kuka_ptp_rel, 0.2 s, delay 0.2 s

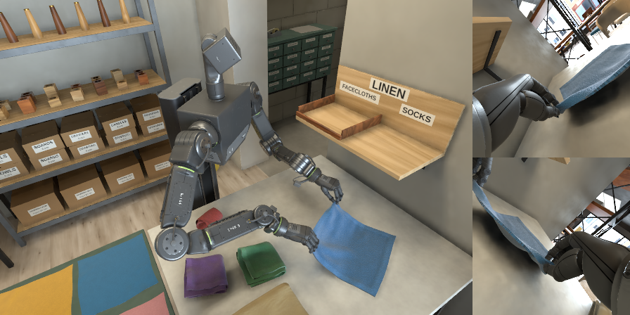R joints 12 59 -45 127 -9 -48 69, 478 -204 88, 42 8 -90, 89 16 43, 2, tips 14 36 102, 18 51 105, 3 50 104, -11 47 102, -24 48 92. L joints 13 17 -42 114 -17 -61 42, 520 37 87, 43 -7 -90, -89 16 -43, 0, tips 11 -33 105, 18 -47 106, 3 -44 106, -11 -38 102, -23 -40 92. Torso joints 715. Base. Camera 571 -830 907, -39 71 -58, 90 43 -8

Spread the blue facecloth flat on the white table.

R: PTP_REL {A1 0.38, A2 -0.24, A3 -0.11, A4 -0.73, A5 0.42, A6 0.43, A7 -0.22}
R: GRIP(0.0)
L: PTP_REL {A1 0.33, A2 -0.25, A3 -0.04, A4 -0.64, A5 0.13, A6 0.11, A7 -0.05}
SET_base({forward -46.1, left 24.6, turn_left -1.37})
